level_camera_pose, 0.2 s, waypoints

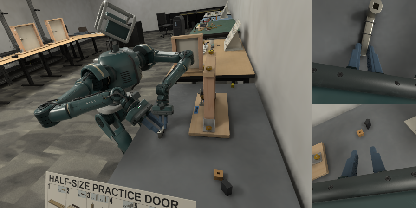R -54 430 601, 70 58 -41, -51 0 -86, 28. L -47 621 866, -11 94 -33, -96 -1 29, 15. Base. Camera 1378, -7 48 88, 99 14 0
R486608400570558459449500414028 L488655466489594467404499529015 B500500500

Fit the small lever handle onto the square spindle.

L488651467489594467404499529000
